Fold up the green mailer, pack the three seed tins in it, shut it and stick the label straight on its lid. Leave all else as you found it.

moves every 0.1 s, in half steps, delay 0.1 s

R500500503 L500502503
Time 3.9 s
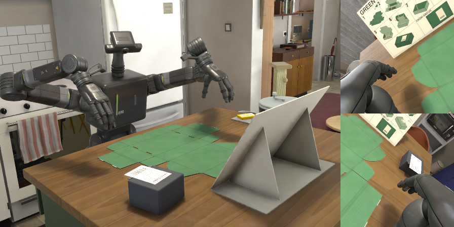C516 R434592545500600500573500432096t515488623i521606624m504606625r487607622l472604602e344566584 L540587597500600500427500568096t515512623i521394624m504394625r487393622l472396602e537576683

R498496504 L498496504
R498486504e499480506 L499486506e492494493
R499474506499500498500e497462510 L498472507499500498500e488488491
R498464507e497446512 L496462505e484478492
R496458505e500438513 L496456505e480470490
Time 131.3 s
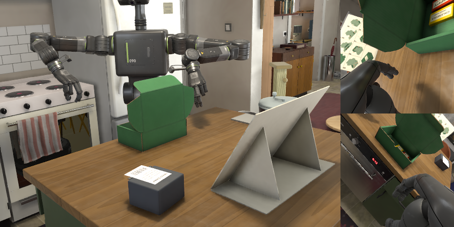C516 R383593642500600500586500449043t515518624i523576626m506576625r490540566l478539559e322536717 L530604643525597494509504600094t515508624i523399625m507399625r490460566l478461559e585552708

L600516467500518500500
L601516464500518500500
L599516465500516500500
L599516465499516498500
L597516466499516498500
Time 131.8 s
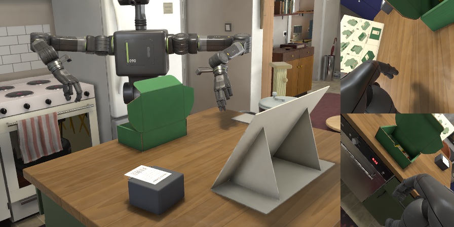C516 R382593642500600500586500449043t515518624i523576626m506576625r490540566l478539559e322536717 L557607636524597490525504597094t515508624i523399625m507399625r490460566l478461559e590547727

L599516465500518500500
L599516465500518500500
L598516463499516498500
L595516466499516498500
L595516466499518498500
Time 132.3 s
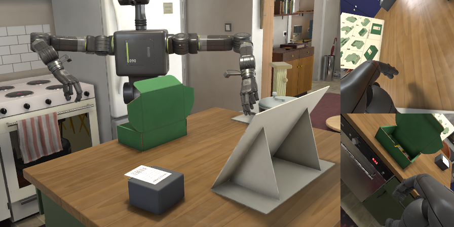C516 R383593642500600500586500449043t515518624i523576626m506576625r490540566l478539559e322536717 L585611627522597487539504592094t515508624i523399625m507399625r490460566l478461559e590547727

L593514467499518498500
L592514465502518499500
L574512472502514499500e485516444
L551508478499510498500
L527502489
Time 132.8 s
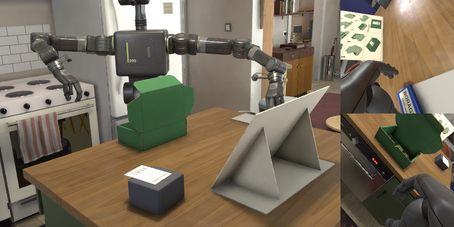C516 R383593642500600500586500449043t515518624i523576626m506576625r490540566l478539559e322536717 L610615619519597484553504585094t515508624i523399625m507399625r490460566l478461559e586552713

hold
hold
hold
L495518504
L496536505
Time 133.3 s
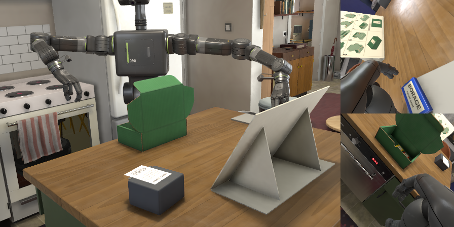C516 R382593642500600500586500449043t515518624i523576626m506576625r490540566l478539559e322536717 L614615618520596482554504584094t515508624i523399625m507399625r490460566l478461559e585552710

L496538505
L498530504502500499500
L497526502
L494524499
L494514499
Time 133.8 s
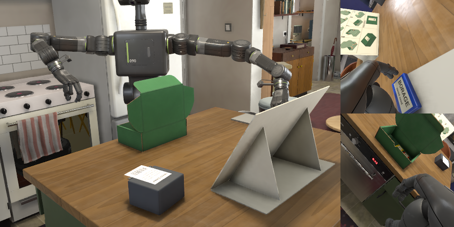C516 R383593642500600500586500449043t515518624i523576626m506576625r490540566l478539559e322536717 L614623619520596483554503584094t515508624i523399625m507399625r490460566l478461559e585555710

L494506499
hold
Lt500496500i500503500m500503500
Lt500494500i500508500m500508500
Lt500494500i500510500m500510500
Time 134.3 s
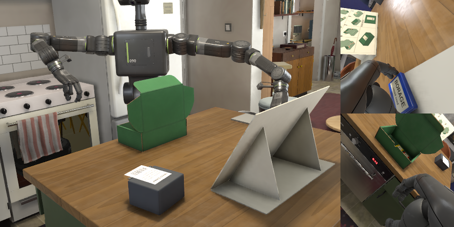C516 R382593642500600500586500449043t515518624i523576626m506576625r490540566l478539559e322536717 L614625619520596483554503584090t515506624i523401626m507400625r490460566l478461559e585556709

Lt500495500i500504500m500505500
Lt500495500i500504500m500504500
Lt500488501i500504501m500504500
Lt501474500i500512501m499512499r500500497l501499498
Lt502461496i499518500m499519497
Lt502465497m499518498l501499497
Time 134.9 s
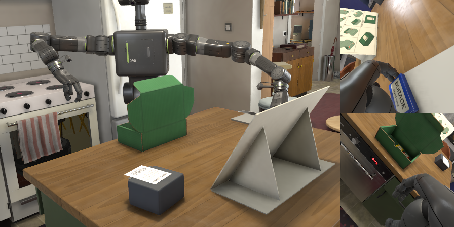C516 R383593642500600500586500449043t515518624i523576626m506576625r490540566l478539559e322536717 L614625619520596483554503584076t515498625i523408626m507408625r490460565l479461559e585556709

Lt502465496m500519497r500500497
Lt501467497i499517500m500517498l500500498
Lt501469497i499516500m500516498r500500497l500500498
Lt501470498i499515500r500500497l500500498
Lt501471498m500515499l500500498
Li499514500r499499497l500499498
L496494498t501472498l500499498
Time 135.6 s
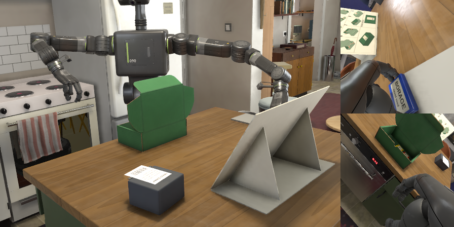C516 R382593642500600500586500449043t515518624i523576626m506576625r490540566l478539559e322536717 L614625619520596483554503584074t515498625i523409626m507408625r491460559l479460554e584556709

L494464499l500499498
L490434500
L466420508500496500500r500498499
L438426517501492502500
L412450527501486502500t501474499i500513500m500513499
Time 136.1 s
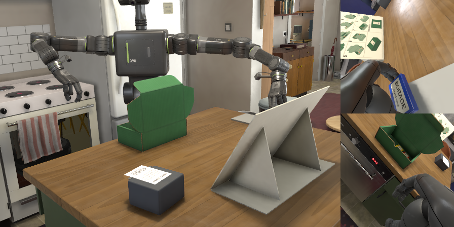C516 R383593642500600500586500449043t515518624i523576626m506576625r490540566l478539559e322536717 L610611620521596483553504585074t515498625i523409626m507408625r490458556l478459551e587551715

L396476529500484500500i500512500
L387492530500482500500t501475499
L385496530501482502500t501474498i499513500
L385496530501482502500
L387496530503482500500
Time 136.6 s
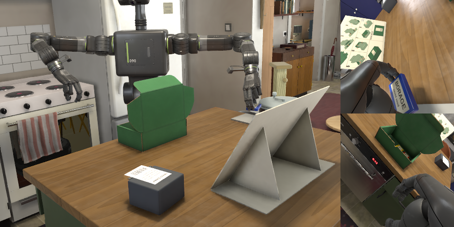C516 R382593642500600500586500449043t515518624i523576626m506576625r490540566l478539559e322536717 L583605629523596486539504592075t515498625i524409626m507408625r490457556l478459551e590546729

L387496530501482502500t501475499i499512500
L387498530501482502500t501478500i499510501m499511499
L389498532501482502500t500481500i499509500m499510499
L390496531501482502500t500483500i499508500m499509499
L389496529501482502500t500481500i500509500
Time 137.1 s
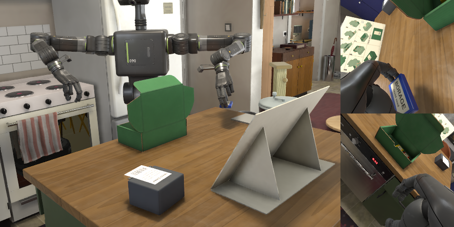C516 R382593642500600500586500449043t515518624i523576626m506576625r490540566l478539559e322536717 L554603638525596490523504597075t515499624i523409626m506408625r490457556l478459551e590546728

L389498526502482499500m500510499
L390498521502480499500m500509499e483512435
L387498513501476502500t501482500i499508500e469512413
L390498494500470500500
L395502477502464499500t500483501i499507501m500508500
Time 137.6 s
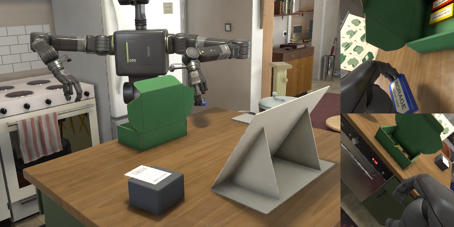C516 R383593642500600500586500449043t515518624i523576626m506576625r490540566l478539559e322536717 L524602644526597495504504600075t515499624i523409625m506409625r490457556l478459551e583552706

L407500457502462499500t500484501
L420504445500462500500t500485501m500507500
L433506438500462500500t500480499i500510500m500510499
L439508436500460500500t501469497i499516500m500516498e428492442
L442506434500462500500t501462495i499519499m500519497e428472449
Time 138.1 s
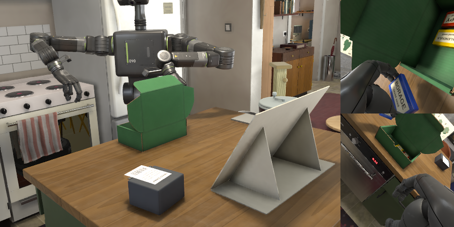C516 R382593642500600500586500449043t515518624i523576626m506576625r490540566l478539559e322536717 L502603632526597505468503595075t515498625i523409626m506408625r490457556l478459551e558559674

L441506432500462500500t501464496i499518500e428464454
L441508432500462500500t501469497i499516500m500516498e425464461
L442506434500464500500t501473498i499513500m500513499e426462468
L452502444500470500500t501476499i499512500m500512499e439466479
L463504458500476500500t501479499i499510500m500511499e459472489
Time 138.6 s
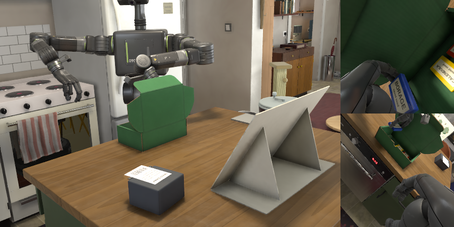C516 R382593642500600500586500449043t515518624i523576626m506576625r490540566l478539559e322536717 L487603615522596514438503578074t515498624i523409626m507408625r490457556l478459551e532551660

L480504477t501481500i500509500m500509499e490482497
Lt501483500
L499504496t500485501i500507501m500508500
Lt501486501
Li499506501m499507500
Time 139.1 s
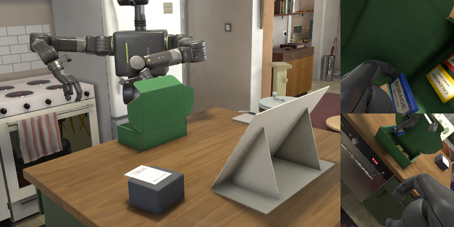C516 R383593642500600500586500449043t515518624i523576626m506576625r490540566l478539559e322536717 L484604611521597516432503573075t515499624i524409626m507408625r490457556l478459551e523548657

Lt501482500i499509500m499509499
Lt501472498i499513500m499514498
Lt501466497i499516500m500517498
L498504494t501468497m500516498
L498504494500498500500t501471498i499514500m500514499
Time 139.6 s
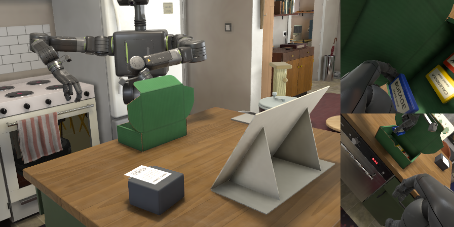C516 R382593642500600500586500449043t515518624i523576626m506576625r490540566l478539559e322536717 L484604611521597516432503573074t515498625i523409626m506409625r490457556l478459551e523548657

Lt501474499i499513500m500513499
Lt501476499i499512500m500512499
Lt500478499i499511500m500511499
L496516495t500479499i499510500e521492504
L500540493499500498500t500480499m500510499e514494502
L500564493t500481500i500509500e511508502
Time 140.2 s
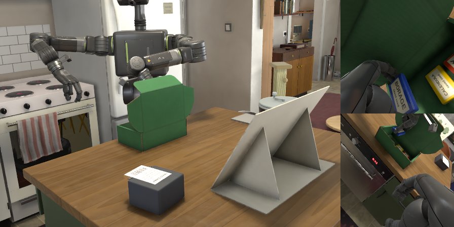C516 R382593642500600500586500449043t515518624i523576626m506576625r490540566l478539559e322536717 L484605611521597516432503573075t515499624i523409625m507409625r490457556l478459551e522548657

L499578496t500483500i500508500m500508499
L496572495t500485501i500507501m500507500
L498558497t500487501i499506501m500506500
L498544497t500488501i499505501m500505500
L498536497t501485500i499507500m500508499
